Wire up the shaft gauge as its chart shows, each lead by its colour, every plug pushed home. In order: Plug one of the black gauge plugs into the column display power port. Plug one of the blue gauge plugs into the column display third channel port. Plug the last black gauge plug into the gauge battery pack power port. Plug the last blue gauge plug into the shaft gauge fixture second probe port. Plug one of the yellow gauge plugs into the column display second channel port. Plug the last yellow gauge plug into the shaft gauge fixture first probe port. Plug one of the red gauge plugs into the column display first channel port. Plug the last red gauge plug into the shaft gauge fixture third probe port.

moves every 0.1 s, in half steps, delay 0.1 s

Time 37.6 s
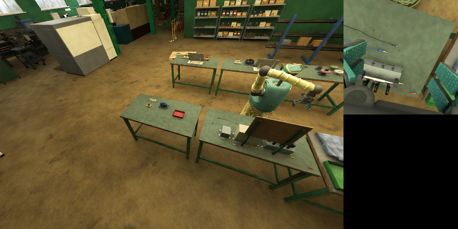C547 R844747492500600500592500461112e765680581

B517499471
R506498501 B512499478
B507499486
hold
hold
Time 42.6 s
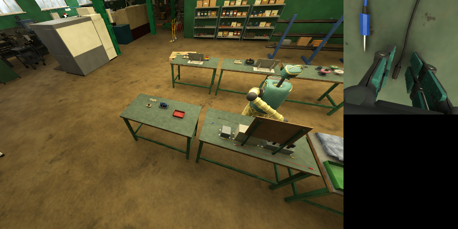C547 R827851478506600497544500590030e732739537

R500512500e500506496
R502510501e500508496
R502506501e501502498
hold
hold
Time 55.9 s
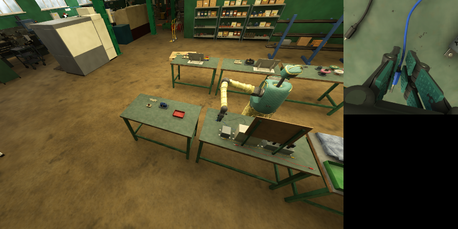C547 R656837531492600500488499401013e688746643

R574466492501464498500e504494515
R576472488501464498500e504492506
R576478482501464498500e503488497
R576488478501464498500e503488488
R576494473501466498500e503486479
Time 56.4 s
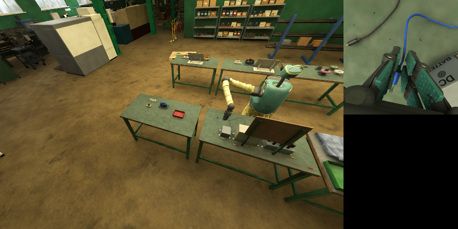C547 R676828529493600498522500402013e689744647

R575498470500466500500e503484475
R577502467500464500500e502482466
R578504465499464497500e501486463
R577506467499464497500e503486460
R575504466498464499500e506482459
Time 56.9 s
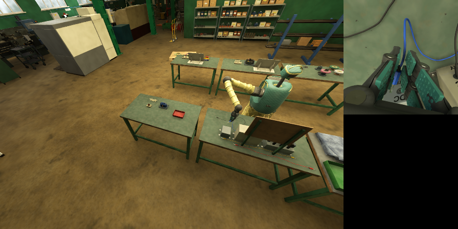C547 R697829521494600497553501415013e690739638

R577504467498466499500e506482454
R578504465498466499500e506484452
R576504464500464500500e505488450
R575506466501464498500
R574506468499466497500
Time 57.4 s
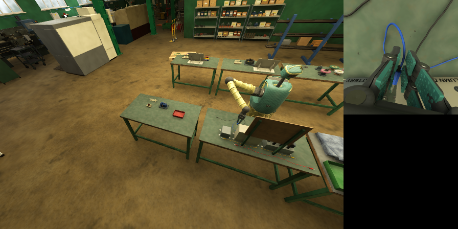C547 R718830512495600495579501438013e692734625

R567506469498470499500
R555508470498474499500e508494453
R536520470501480498500e502506457
R513530471498490499500e500510461
R501532474498496499500e499510469
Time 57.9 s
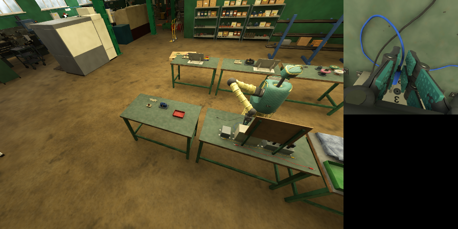C547 R734833503497600494592500462013e695731611

R496524480e499510478
R496514489e500508487
R499506497
hold
hold
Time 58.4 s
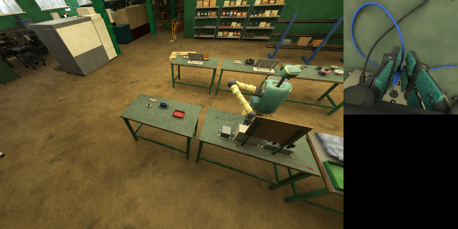C547 R734839499498600493593500463013e695733605

hold
R501500498
R504506491
R509512484
R508512482
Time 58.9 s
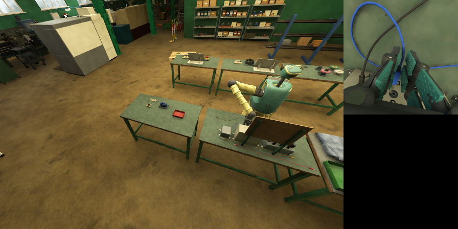C547 R734840498498600493593500463013e695733604

R501506483
R498500486
R496500485
R495500482
R491500481
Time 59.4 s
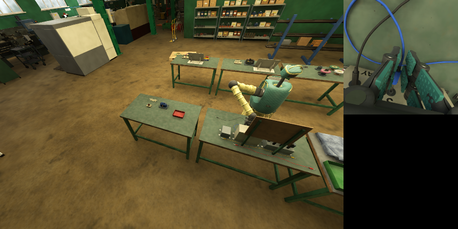C547 R734841494498600493593500463013e696734599

R491500481e502504486
R490500478e500508485
R492500479e502506486
R492500479e503502488
R491500481e503500488
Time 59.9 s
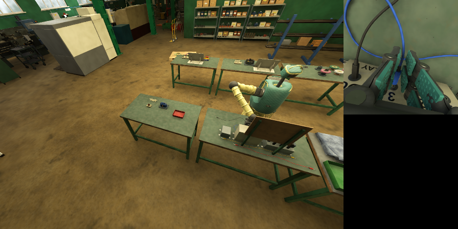C547 R733841489498600494593500463013e697735596

R492500483e502502490
Re501502494
R494500489
hold
hold
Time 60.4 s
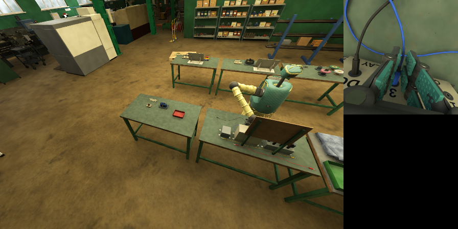C547 R732841487498600495593500463013e697735594

R498500495
R501500503
hold
hold
hold
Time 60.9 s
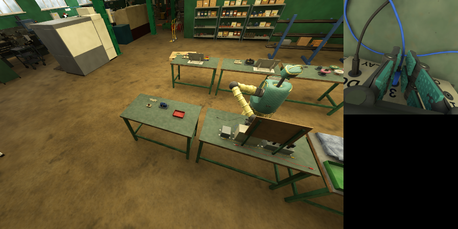C547 R732842487498600493593500463013e697734595

R502500501500500500519
hold
hold
hold
hold
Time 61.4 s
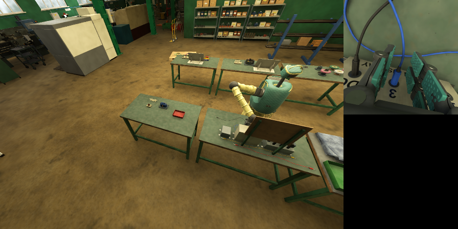C547 R732842488498600493593500463032e697734595

hold
R501486503
R503466508
R498456519500508500516e499486530
R486458531502518501500e496488542
R473468540502526501500e495490550
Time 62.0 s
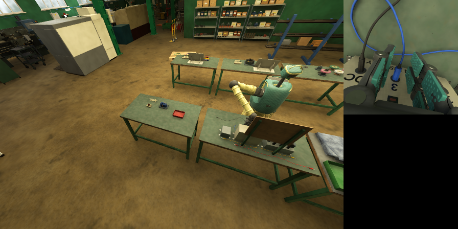C547 R732836490498600493592500461035e697732599

R464476545500532500500e494492557
R461482548501536498500e493496558
R462484549503536499500e492498556
R461484546502536501500e493500554
R460484545502536501500e495502555
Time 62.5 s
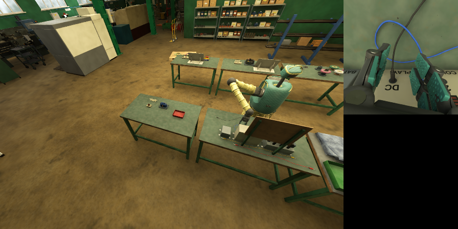C547 R722829502496600495576499435048e695731615

R459486547503536499500
R459490547503536499500
R458492544502536501500
R456496544502536501500e495514550
R453498545502536501500e492520551
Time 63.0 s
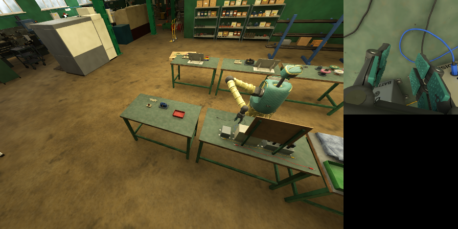C547 R710826515496600497549500413048e693732630

R451500544500536500500e495518550
R452500542500536500500e496516547
R454502543503536499500e496520542
R453500540503536499500e497520540
R452502542502536501500
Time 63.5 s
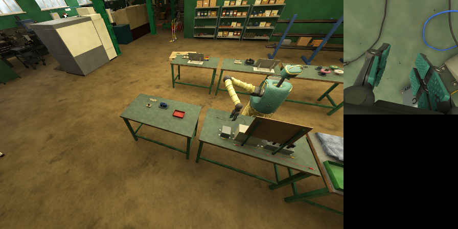C547 R696826527496600499516499401048e692738644

R452502542500536500500
R454502543500536500500
R454504543502536501500e499528541
R455508541502536501500e498532539
R457514542502536501500e498532539
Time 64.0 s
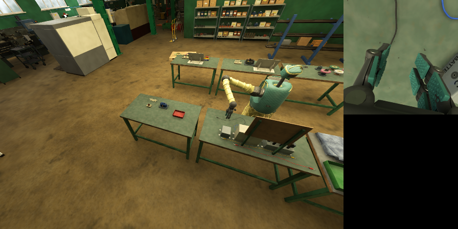C547 R683827539497600500481499402048e691745657

R457516542500534500500
R459518541500534500500
R462522540500534500500e494562537
R469522534502530501500e491580535
R473520530502526501500e493574530
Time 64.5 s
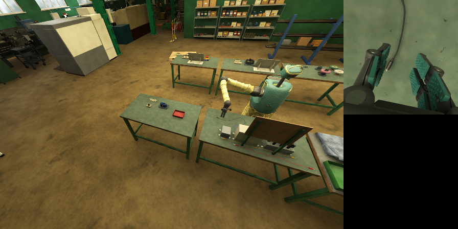C547 R671832550498600501450499414048e690757668

R479514521500520500500e496556523
R487508514500512500500e498540514
R497502507502508501500e499524508
R502500501e499510502
hold
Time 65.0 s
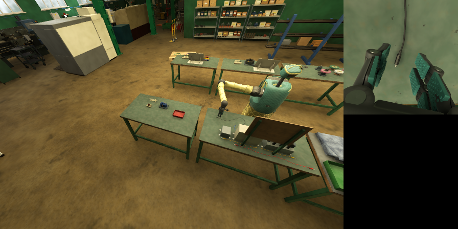C547 R665836556499600501436500423048e689772673

hold
hold
hold
R502526501500500500482e497524501
R499554502e497532503
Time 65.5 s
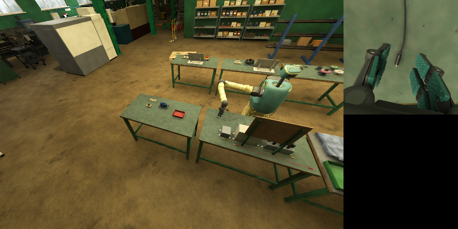C547 R665835556498600502436500423048e689771673

R497568503
R497564501
R502546501
R505528498499498502500
R505518498
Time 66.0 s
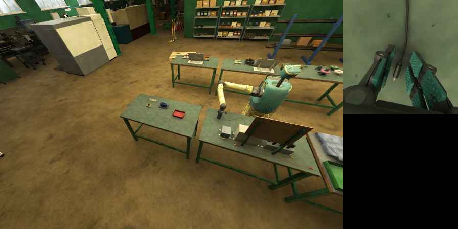C547 R664851556498600502436501424030e688775672

R505512498
hold
R503506499
hold
hold
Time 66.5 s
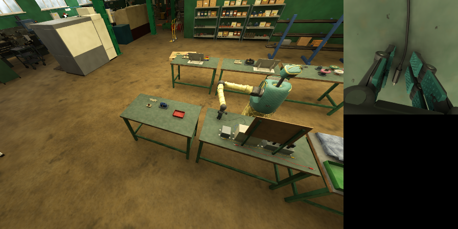C547 R665853556498600502436500423030e688775672

R500506500500500500490
R499506502500500500490
R499506502500500500474
hold
hold
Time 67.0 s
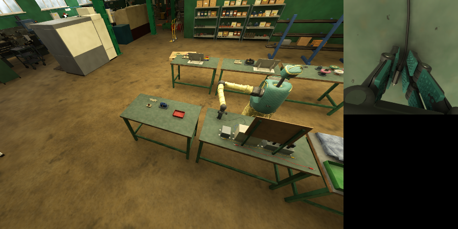C547 R665853556498600501437500423011e688776672

hold
R500500500
R500482500
R501460498500498500500
R504454491500488500500
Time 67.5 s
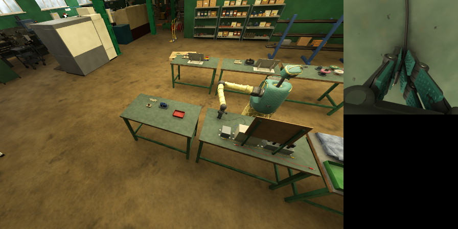C547 R665851556498600501437500423011e688776673

R507462484500478500500
R511476476502470501500
R510486474502466501500
R510490474500464500500
R511490476498464499500e497486483
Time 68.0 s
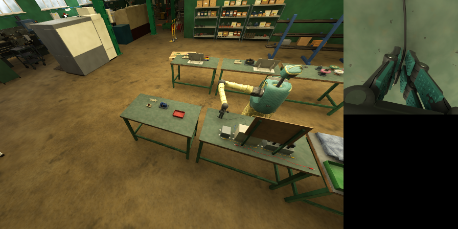C547 R667844551497600502458500409011e688769668

R510492478498464499500e497488483
R508494477500464500500e497484479
R509490476500464500500
R512490475500464500500
R512490475500466500500
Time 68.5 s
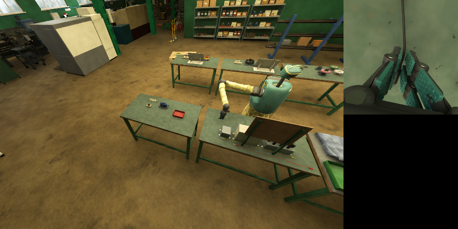C547 R669842545497600500492500400011e687764663

R511490476500466500500
R508492477498464499500
R508492477498464499500
R509490476500464500500
R512490475500464500500e497490477
